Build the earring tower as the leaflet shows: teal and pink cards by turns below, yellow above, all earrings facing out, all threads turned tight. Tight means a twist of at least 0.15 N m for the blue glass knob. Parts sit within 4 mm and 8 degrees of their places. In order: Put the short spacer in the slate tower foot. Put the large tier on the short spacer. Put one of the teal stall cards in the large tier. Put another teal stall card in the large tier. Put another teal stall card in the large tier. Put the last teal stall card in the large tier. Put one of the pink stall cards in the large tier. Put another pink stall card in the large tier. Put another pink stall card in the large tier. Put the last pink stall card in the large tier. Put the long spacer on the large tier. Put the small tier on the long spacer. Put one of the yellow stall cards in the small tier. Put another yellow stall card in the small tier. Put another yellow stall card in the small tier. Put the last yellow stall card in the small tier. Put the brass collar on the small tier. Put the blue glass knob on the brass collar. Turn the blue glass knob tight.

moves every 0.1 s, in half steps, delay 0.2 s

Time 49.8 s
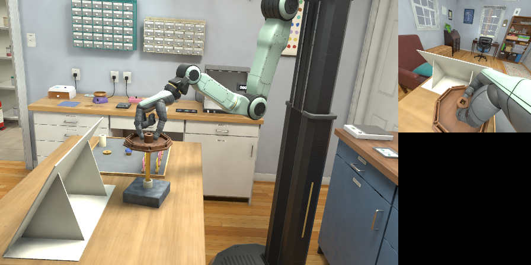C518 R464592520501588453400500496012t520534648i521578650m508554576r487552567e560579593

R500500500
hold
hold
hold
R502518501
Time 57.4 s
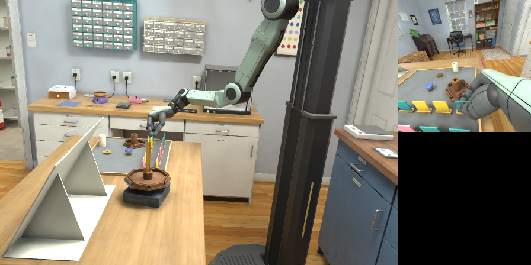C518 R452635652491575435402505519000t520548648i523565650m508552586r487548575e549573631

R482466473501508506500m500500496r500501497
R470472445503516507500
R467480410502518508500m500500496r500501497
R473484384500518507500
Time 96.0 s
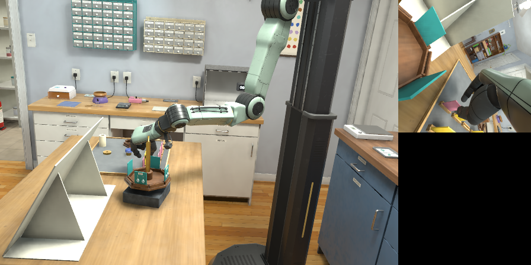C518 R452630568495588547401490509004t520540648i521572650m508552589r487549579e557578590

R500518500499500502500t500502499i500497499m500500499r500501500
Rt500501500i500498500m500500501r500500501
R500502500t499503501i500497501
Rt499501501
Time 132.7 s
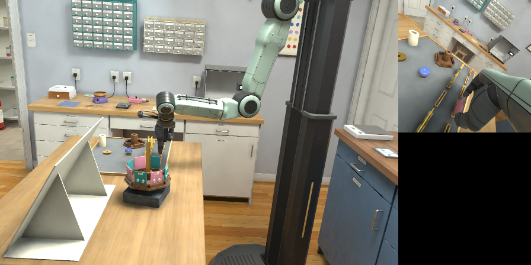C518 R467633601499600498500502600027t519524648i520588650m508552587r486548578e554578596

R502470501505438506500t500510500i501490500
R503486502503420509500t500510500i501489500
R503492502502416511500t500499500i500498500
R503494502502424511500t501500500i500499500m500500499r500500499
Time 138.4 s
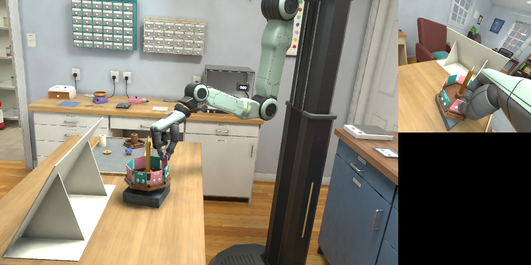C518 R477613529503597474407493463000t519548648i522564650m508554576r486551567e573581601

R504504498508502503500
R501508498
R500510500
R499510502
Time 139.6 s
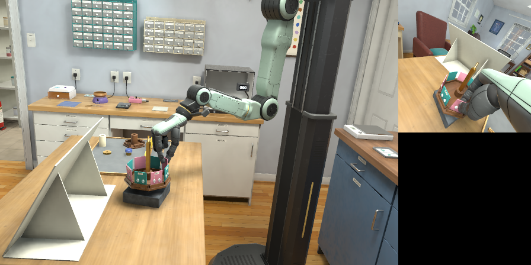C518 R477616529499598481407492463000t519548648i522564650m508554576r486551567e574581601

R503508495507500505500
R502510497
hold
R500502500
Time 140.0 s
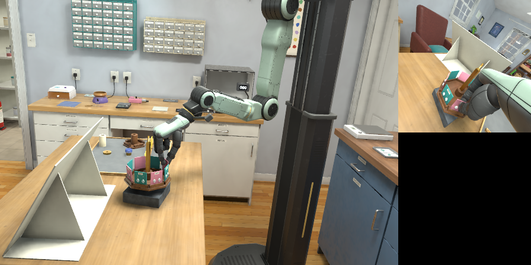C518 R478617528494599489408490463000t519548648i522564650m508554576r486551567e574581601

Rt502508498
hold
hold
hold
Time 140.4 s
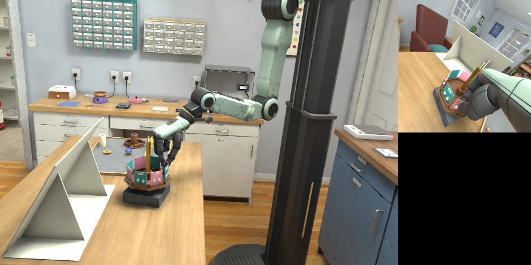C518 R478618528494599489408490463000t519548648i522564650m508554576r486551567e574581601

hold
Rt501504499i501495499
Rt500499500i500499500
Ri500501500
hold
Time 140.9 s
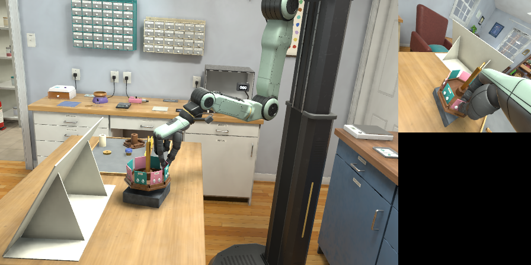C518 R478618528494599489408490463000t519548648i522565651m508554576r486551567e574581601

Rt500499500i500501500
Ri500501500
Rt500495500i499505499m500500501r500500501
Rt500494500i499507499m500500502r500498506
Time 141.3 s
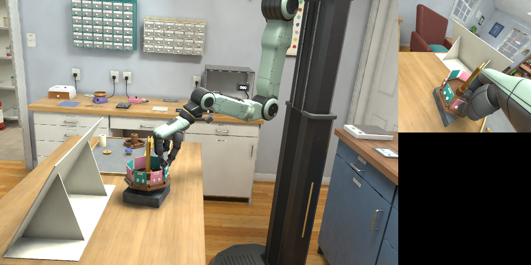C518 R478618528494599489408490463000t519546648i522566651m508554576r486551567e574581601

Ri499506500m500499508r500497508
Rm500499505r500498508
R499488502m500499508r500499506
R499468502m500500506r500500504
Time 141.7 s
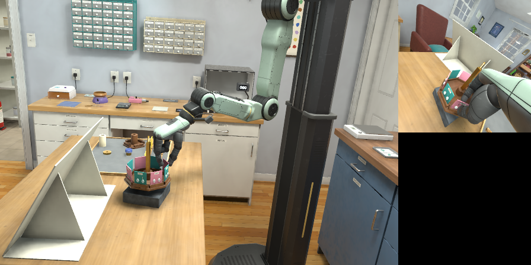C518 R478618528494599489408490463003t519541648i521572650m508553579r486549573e574581601

R485460519498506499500t501496500i500503500m500500506
R463466547496514499500t500493500i499506500
R441482576492522497500t500490500i499509500
R426496594491528496500t500489500i499510500
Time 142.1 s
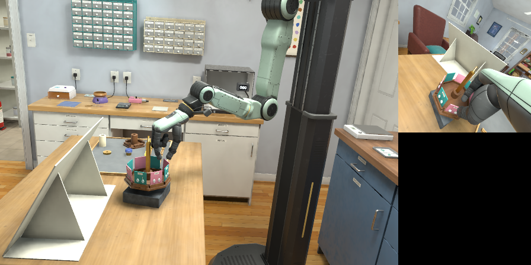C518 R475612531494599488406490466006t520538648i521575650m508552589r486549579e574581600

R419508604491532496500
R418514606489534498500t500496500
R418516606491534499500
R419516604491532499500
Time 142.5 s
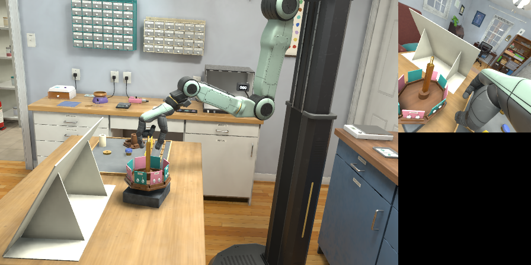C518 R459611552494598481401491488023t519527648i520585650m508552589r486549579e570581600

R419518604490532500500
R419520607490534500500
R418518606490534500500
R419516604490532500500
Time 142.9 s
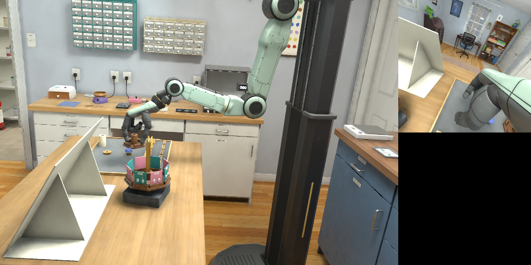C518 R440615575490596474401493513024t519526649i520586650m508552589r486549579e562580601

R420516603490532500500
R419516604490534500500
R420516605491534503500
R420514605491532503500
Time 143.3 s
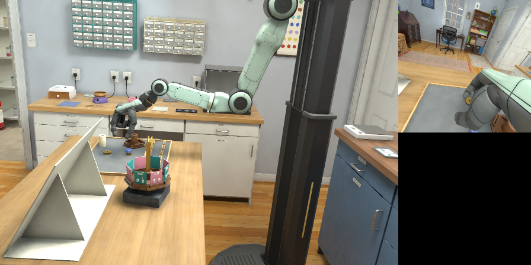C518 R424618596485594469406496534024t519526649i520586650m508552589r486549579e548577604

R424514601491530503500
R426514594492530504500
R439516579494526505500
R454520560495520504500
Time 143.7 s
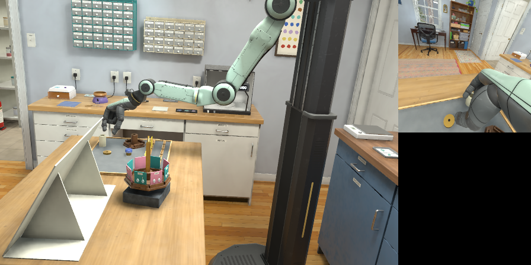C518 R404622622475590465419500558024t519526649i520586650m508552589r486549579e532570611

R471526536498514503500
R488530514
R499526502
hold
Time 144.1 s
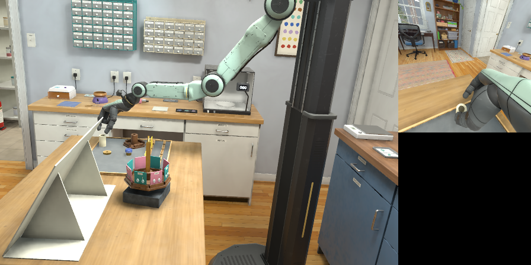C518 R395627633468588465427501568024t519526649i520586650m508552589r486549579e521562617

hold
hold
hold
hold
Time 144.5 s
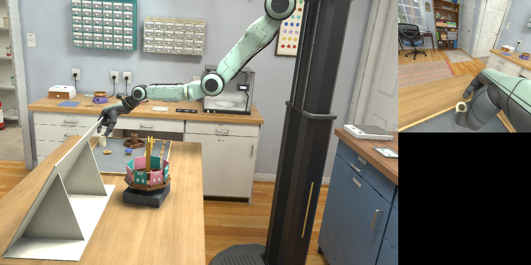C518 R395629633468588465427500568024t519526649i520586650m508552589r486549579e520562617

R499514497
R499528494
R498530496
R501524498t500503500i500498500
R500512500t500506500i500495500
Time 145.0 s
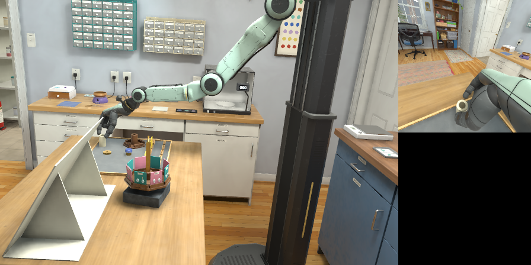C518 R395632633468588465427500568024t519526649i520586650m508552589r486549579e519561617

Ri500495500
R500498500t500504500i500494500
Rt500504500i501494500
Rt500500501i500499500
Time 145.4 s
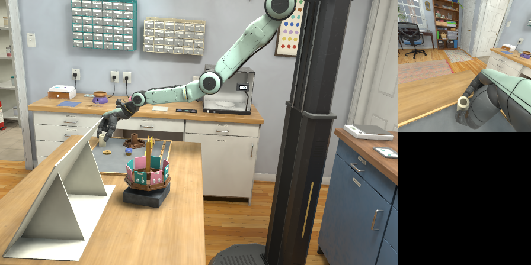C518 R395636633468588465427500568017t519531649i520582650m508552589r486549579e518560617

Rt501504499i501495499
Rt501509497i501491497m500500497r500500497
R500498500t501513496i502487496m500500496
R502478497t501512497r500500496
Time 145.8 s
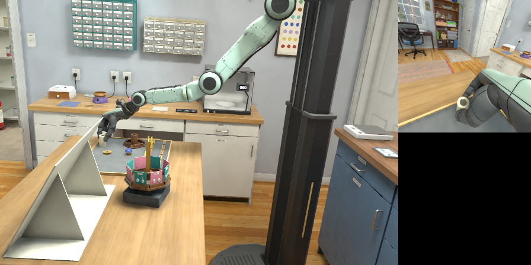C518 R395636633468588465427500568015t519531649i520579650m508552589r486549579e518560617

R507458490t501512497m500500496r500500497
R519452469m500500496r500500497
R531454448m500500496r500501497
R537454438m500500496r500501497
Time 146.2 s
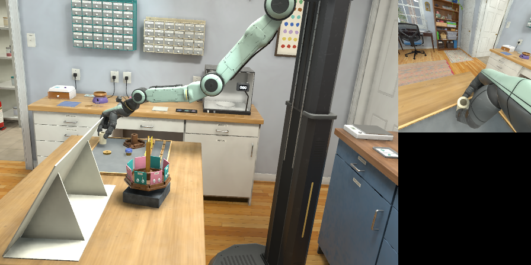C518 R395631632468588466427500568013t519532648i521578650m508553585r486549575e521562616

R544454426
R551454411m500500496r500501497
R558450401
R562448395
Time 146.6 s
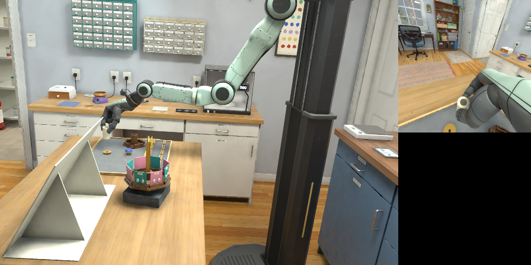C518 R404620619467588466427500569013t519533648i521578650m509553580r486550571e532570609

R565448392m500501498r500501498
R566450390
R565450392
R565448392
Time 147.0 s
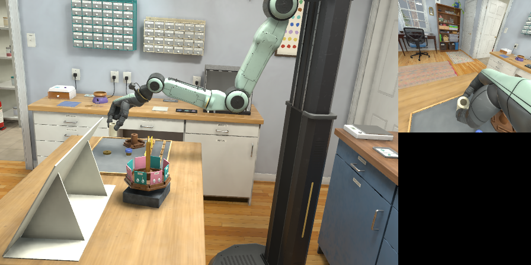C518 R417609596467588466427499569014t519533648i521578650m509553576r486551569e545576602

R566448390499498497500
R564448389
R564448389
R565448392
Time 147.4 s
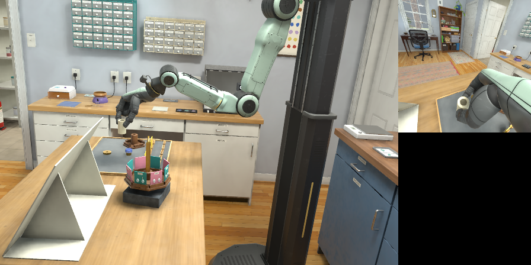C518 R432597572467588466427499569014t519533648i521578650m509554575r486551568e553578596

R565448392
R564448389
R563450390
R562456395
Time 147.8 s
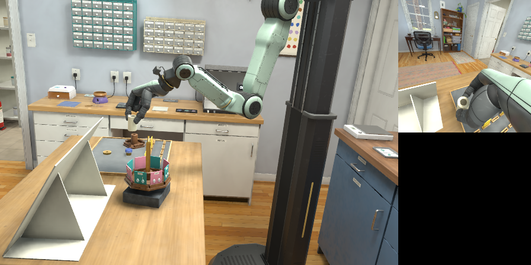C518 R447585548467588466427499569014t519533648i521578650m509554575r486551567e555577589

R553468408
R544484426
R528504452
R512520479t502512497
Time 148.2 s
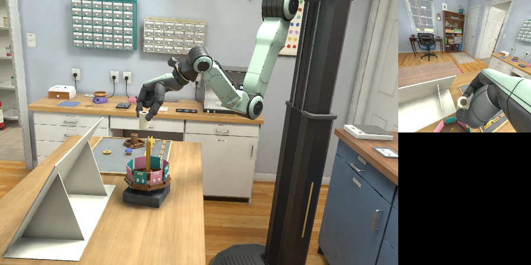C518 R460576526467588466427499569014t519533648i521578650m509554575r486551567e554575579

R503520495
hold
R500502500
hold
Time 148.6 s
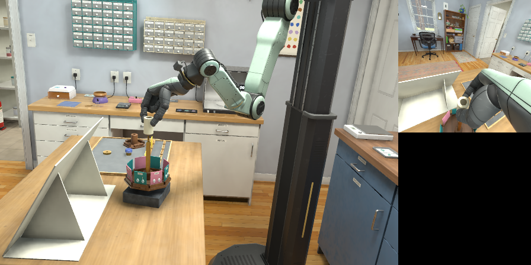C518 R464578520468588466427500568014t520533648i521578650m509554575r486551567e555575576

hold
hold
R500512500498500499500
R500526500498500496500
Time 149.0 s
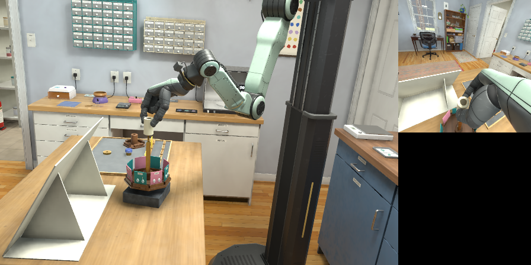C518 R464578519468588466427500568014t520533648i521578650m509554575r486551567e555575577

R500532500
R500532500
R500534500
R500542500
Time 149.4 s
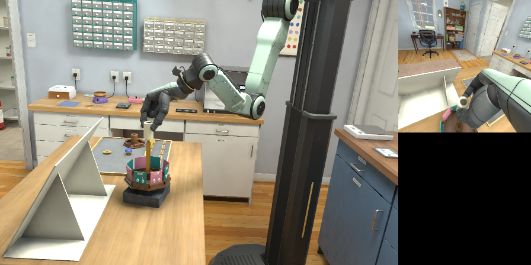C518 R464583519470589465427502568014t520533648i521578650m509554575r486551567e556575578

R502560501
R502580501
R500586500
R502580501
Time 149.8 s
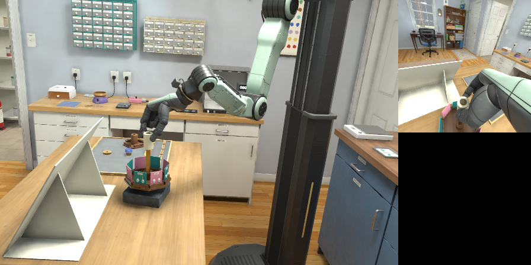C518 R464594519470589465427502568014t520533648i521578650m509554575r486551567e559577581

R502558501
R502536501
R500516500
hold
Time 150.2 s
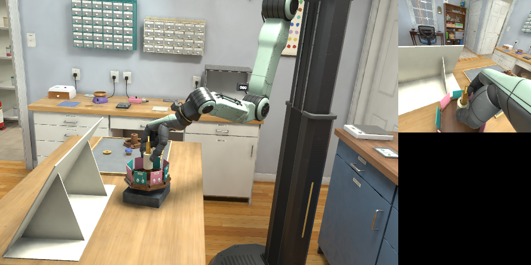C518 R464610519470589465427502568014t520533648i521578650m509554575r486551567e562578585

hold
Rt502509498i501491498
Rt500503499i500497499
Rt500499500i500501500
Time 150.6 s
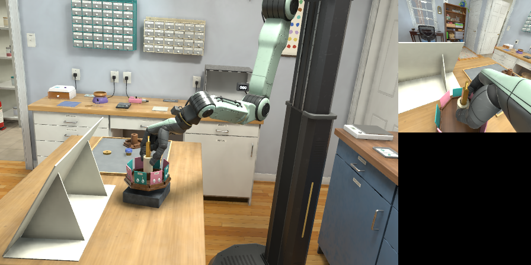C518 R464612519470589465427502568014t520533648i521578650m509554575r486551567e562578585

hold
Ri500501500
Rt500499500
Rt500497500i500503500
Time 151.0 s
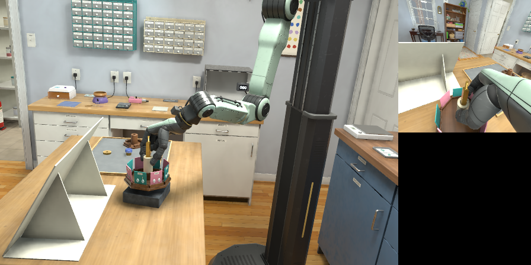C518 R464612519470589465427502568017t520531648i521580650m509554575r486551567e562578585

Rt500495500i499504500
Rt500497500m500500501r500500501
Ri499503500m500499506r500498506
R502496501i500502500m500498509r500499506
R507480507t500499500m500498509r500499507
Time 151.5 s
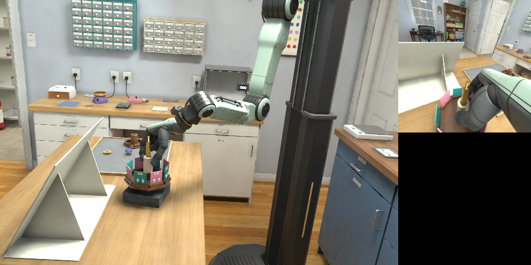C518 R464612519470589465427502568022t520527648i520584650m509554575r486551568e562578585

R512464518m499500507r500499506
R506462541500498500500m499500503r500499505
R495472564500494500500m500500503r500499503
R481488591500490500500m500501502
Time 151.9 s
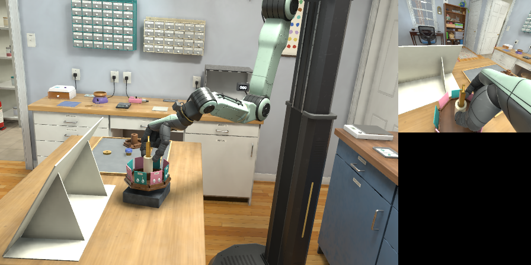C518 R465608521470589465427502568023t519527648i520586650m508551586r486549576e563578586

R469504612502490501500m500501502
R465512619502490501500
R465516614499488502500
R466516610499490502500
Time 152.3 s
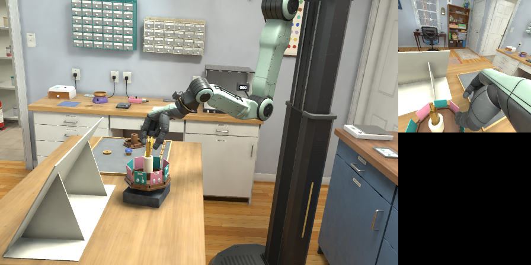C518 R462605540472589463423502563024t519526648i520586650m508552589r486548579e568580596

R465516607501490503500
R465518604502490501500
R465518604502492501500
R466516606501492503500
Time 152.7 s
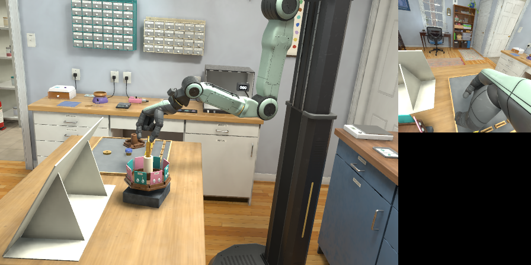C518 R454608565476588460417502556024t519526648i520586650m508552589r486548579e574581602

R466516606501490503500
R465516607502490501500
R464518613502490501500
R463518618502490501500
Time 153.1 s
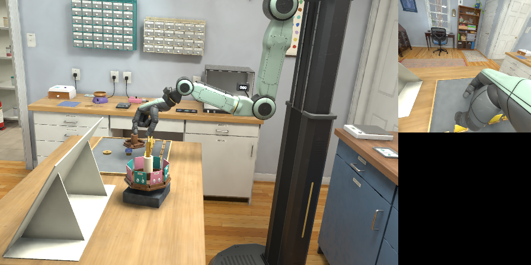C518 R447612589478588458412501548024t519526648i520586650m508552589r486548579e572581603

R464518620502490501500
R462520622502490501500
R464522616502490501500
R467524608502490501500
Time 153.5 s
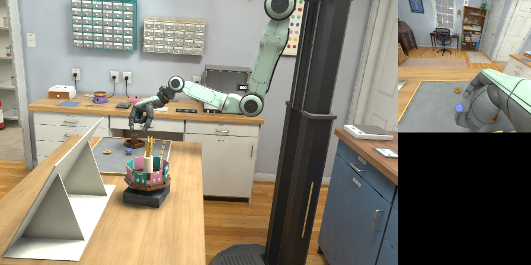C518 R439616615482588456409501540024t519526648i520586650m508552589r486548579e561579608

R474532587502492501500
R483536561503494499500
R493536532
R499530509
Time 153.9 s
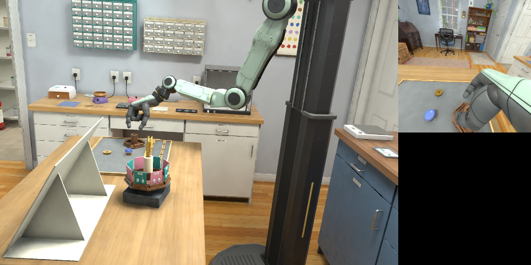C518 R432621636484588455406500533024t519526648i520586650m508552589r486548579e547575619

R501520498
hold
hold
hold
